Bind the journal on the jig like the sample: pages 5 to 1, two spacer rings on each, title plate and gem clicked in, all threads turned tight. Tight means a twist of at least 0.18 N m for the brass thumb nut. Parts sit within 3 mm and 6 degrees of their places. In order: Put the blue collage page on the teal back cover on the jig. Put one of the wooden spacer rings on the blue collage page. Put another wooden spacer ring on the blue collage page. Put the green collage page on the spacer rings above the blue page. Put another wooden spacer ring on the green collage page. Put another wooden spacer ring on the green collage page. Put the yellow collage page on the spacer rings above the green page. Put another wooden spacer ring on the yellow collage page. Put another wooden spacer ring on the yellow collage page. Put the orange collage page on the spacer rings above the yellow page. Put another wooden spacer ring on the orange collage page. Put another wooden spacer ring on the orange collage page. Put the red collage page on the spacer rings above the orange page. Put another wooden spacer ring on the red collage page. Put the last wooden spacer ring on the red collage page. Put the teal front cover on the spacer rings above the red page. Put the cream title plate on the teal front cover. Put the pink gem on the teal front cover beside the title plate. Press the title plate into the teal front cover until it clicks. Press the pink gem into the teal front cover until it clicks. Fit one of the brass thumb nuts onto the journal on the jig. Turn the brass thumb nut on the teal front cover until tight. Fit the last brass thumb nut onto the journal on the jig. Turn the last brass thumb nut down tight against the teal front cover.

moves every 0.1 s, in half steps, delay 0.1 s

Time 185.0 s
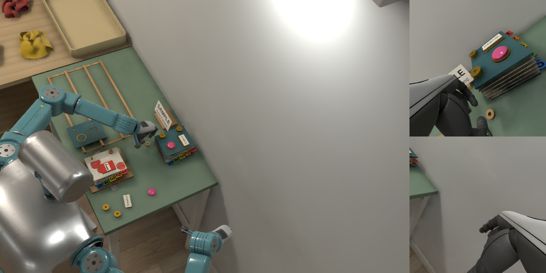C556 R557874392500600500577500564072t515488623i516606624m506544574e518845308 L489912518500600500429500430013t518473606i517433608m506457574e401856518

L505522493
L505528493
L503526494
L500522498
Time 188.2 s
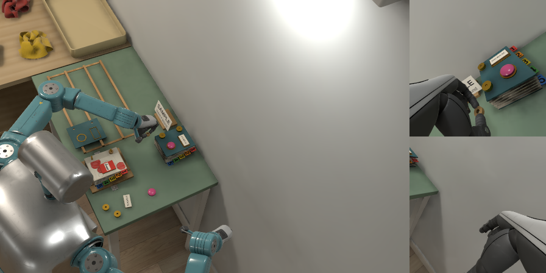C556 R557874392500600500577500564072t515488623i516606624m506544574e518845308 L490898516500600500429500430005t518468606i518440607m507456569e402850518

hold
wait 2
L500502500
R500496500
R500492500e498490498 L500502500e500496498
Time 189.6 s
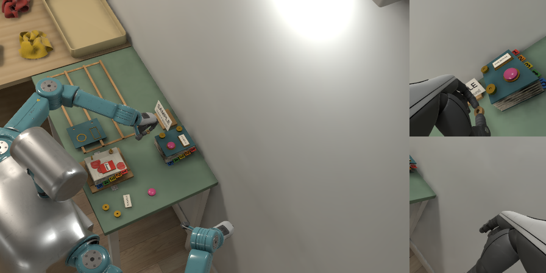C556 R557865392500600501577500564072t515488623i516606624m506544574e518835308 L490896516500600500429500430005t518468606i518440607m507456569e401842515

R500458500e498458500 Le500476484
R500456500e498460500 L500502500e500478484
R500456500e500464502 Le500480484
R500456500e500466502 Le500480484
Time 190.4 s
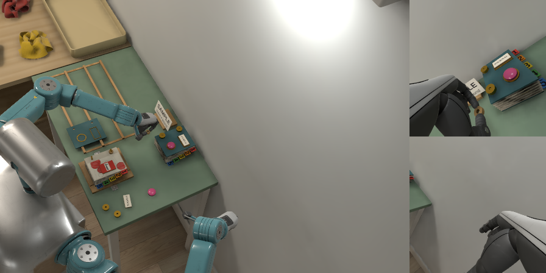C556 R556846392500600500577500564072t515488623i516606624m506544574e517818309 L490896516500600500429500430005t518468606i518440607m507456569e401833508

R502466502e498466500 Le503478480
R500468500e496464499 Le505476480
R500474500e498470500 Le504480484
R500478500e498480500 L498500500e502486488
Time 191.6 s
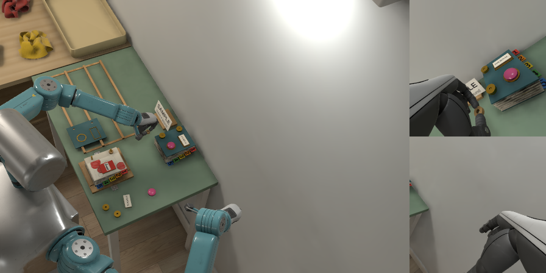C556 R557835392500600500577500564072t515488623i516606624m506544574e517807309 L490896516500600500429500430005t518468606i518440607m507456569e403825502

L425486458500522500500
L414486451500524500500e414482529
L410486446500526500500e410480525
L410486446500526500500e411482519
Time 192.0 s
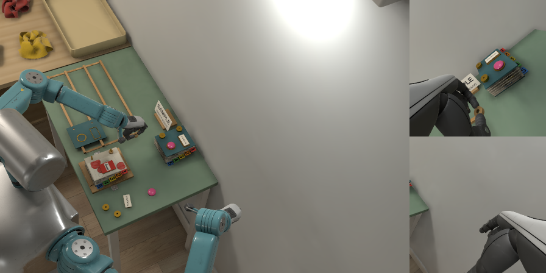C556 R557834392500600500577500564072t515488623i516606624m506544574e517807309 L476893508500600501420501440005t518468606i518440607m507456569e388823508

L408488446498526502500e414486513
L408490448498526502500e414486507
L408492446498528502500e413484503
L410494446500526500500
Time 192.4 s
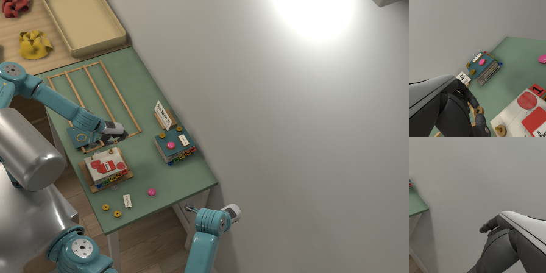C556 R557835392500600500577500564072t515488623i516606624m506544574e517807309 L457891497500600500410501456005t518468606i518440607m507456569e369820511

L417500453500524500500
L430508461500520502500
L457516474498512502500
L483518488498506502500
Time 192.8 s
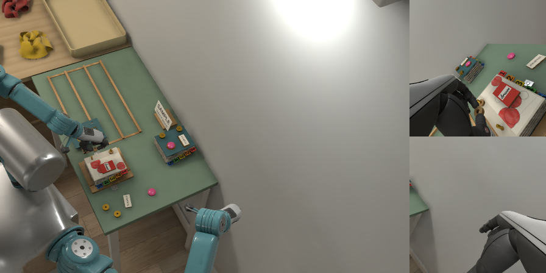C556 R557834392500600501577500564072t515488623i516606624m506544574e517807309 L440890487501600501404501472005t518468606i518440607m507456569e353819510

L496514498
L500506500
hold
hold
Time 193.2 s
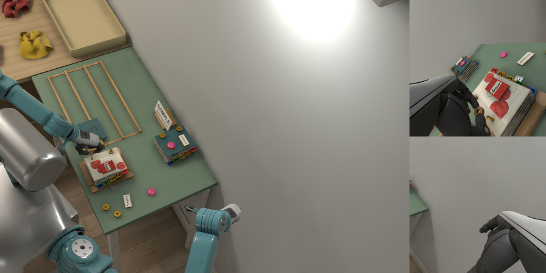C556 R557835392500600500577500564072t515488623i516606624m506544574e517807309 L438893486500600500403500474005t518468606i518440607m507456569e352820509

hold
L500508502
L500518502
L500522500
L500520500
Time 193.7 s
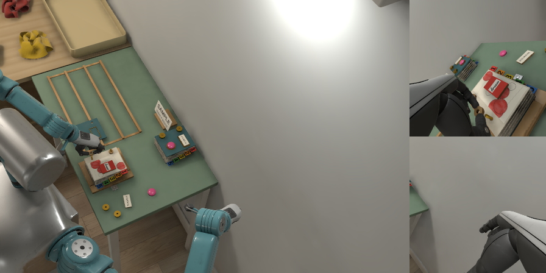C556 R557834392500600500577500564072t515488623i516606624m506544574e517807309 L438896486500600500403500474005t518468606i518440607m507456569e352820509

L500516500
L500514500
L500510500
L500510500
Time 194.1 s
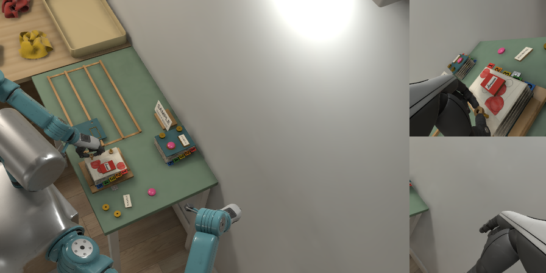C556 R557834392500600500577500564072t515488623i516606624m506544574e517807309 L438899486500600500403500474005t518468606i518440607m507456569e353822509

hold
hold
hold
L500512500
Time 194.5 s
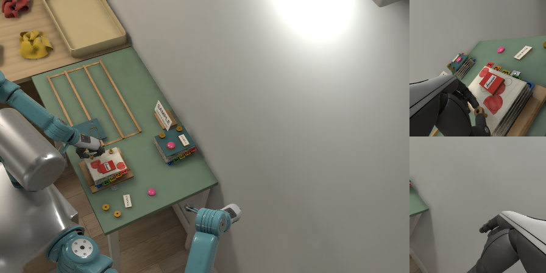C556 R557834392500600500577500564072t515488623i516606624m506544574e517807309 L438900486500600500403500474005t518468606i518440607m507456569e353823509

L500524500
L500524500
L500518500t500499500e506504501
Lt500499500i500501500
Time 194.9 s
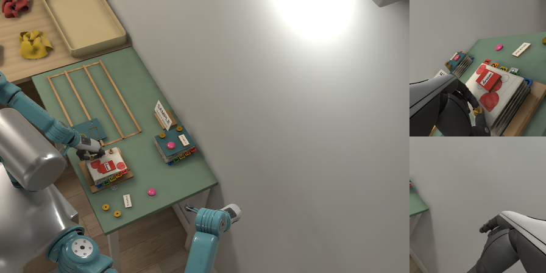C556 R557834392500600500577500564072t515488623i516606624m506544574e517807309 L438904486500600500403500474005t518468606i518440607m507456569e354825508

Lt500501500i500499500
L500500500t500502500
Lt500503500i500498500
Lt500503500i500497500
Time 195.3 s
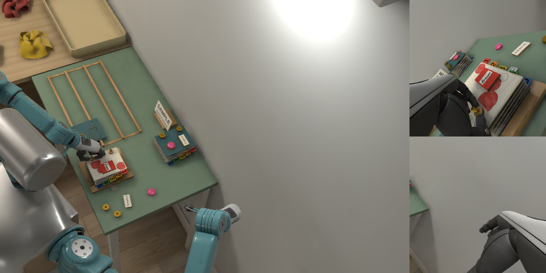C556 R557834392500600500577500564072t515488623i516606624m506544574e517807309 L438905486500600500403500474007t517469606i518438608m507456569e354825508

Lt500503500i500496500m500500501
Li499497500m500500503
Li499498500m500500504
hold
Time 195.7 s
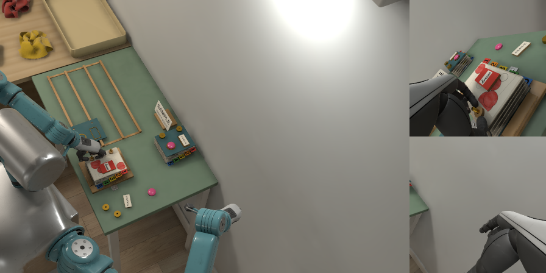C556 R557834392500600500577500564072t515488623i516606624m506544574e517807309 L438905486500600500403500474012t517473606i517434608m506457571e354825508

Lm500500502
hold
Lm500500501
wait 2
L499484510t499505500i499494500
L497472524500496500500t499509502i499491500
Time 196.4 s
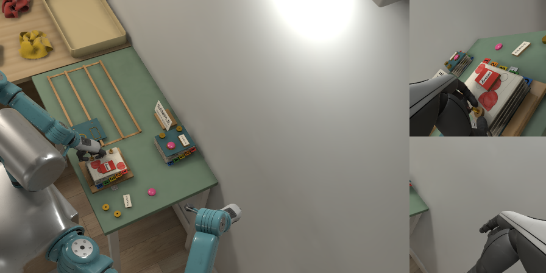C556 R557834392500600500577500564072t515488623i516606624m506544574e517807309 L438904486500600500403500474013t517473606i517433608m507457574e354825508

L495476556500492500500t499507501i499493500
L489490585500488500500t500504500
L489500605500484498500t500501499
L488508609500482500500
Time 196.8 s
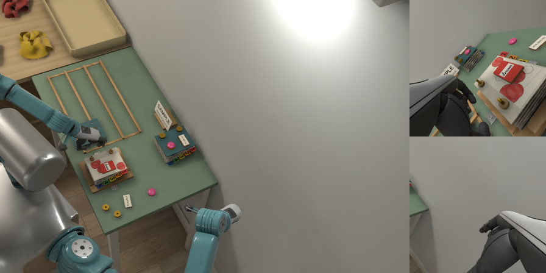C556 R557834392500600500577500564072t515488623i516606624m506544574e517807309 L436901499500600500405500468025t517481607i516425608m506457574e350820508

L488516611502482500500e500488502
L488522607502484500500e511488505
L489528589500488500500e514500504
L492530565500490500500e514510502
